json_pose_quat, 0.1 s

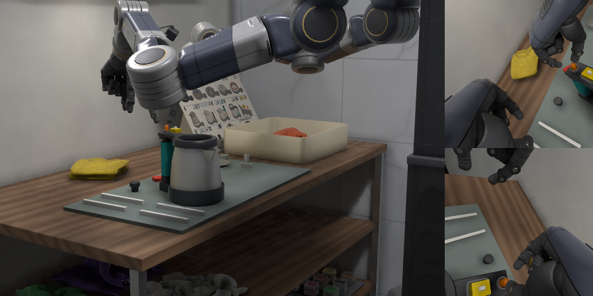R 602 5 202, 1 0 -100, 82 58 0, 7, tips 15 31 124, 15 63 126, 7 42 73, -10 39 65, -21 39 58. L 590 154 252, -1 1 -100, -84 54 1, 13, tips 15 -27 125, 15 -67 126, 6 -43 74, -10 -41 65, -22 -39 60. Base. Camera -445 1311 456, 54 -82 -20, -83 -55 -1
{"right": {"position": [0.602, 0.005, 0.202], "rotation": [0.004, 0.461, 0.887, 0.000], "gripper": 0.007, "thumb": [0.015, 0.031, 0.124], "index": [0.015, 0.063, 0.126], "middle": [0.007, 0.042, 0.073], "ring": [-0.010, 0.039, 0.065], "little": [-0.021, 0.039, 0.058]}, "left": {"position": [0.590, 0.154, 0.252], "rotation": [0.002, 0.480, -0.877, -0.004], "gripper": 0.013, "thumb": [0.015, -0.027, 0.125], "index": [0.015, -0.067, 0.126], "middle": [0.006, -0.043, 0.074], "ring": [-0.010, -0.041, 0.065], "little": [-0.022, -0.039, 0.060]}, "base": [0.000, 0.000, 0.000]}

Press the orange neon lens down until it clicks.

{"right": {"position": [0.609, 0.011, 0.204], "rotation": [0.000, 0.461, 0.888, 0.002], "index": [0.015, 0.062, 0.126], "middle": [0.006, 0.043, 0.074], "ring": [-0.010, 0.040, 0.066], "little": [-0.021, 0.039, 0.059]}, "left": {"gripper": 0.014, "thumb": [0.015, -0.026, 0.124], "little": [-0.021, -0.039, 0.060]}}
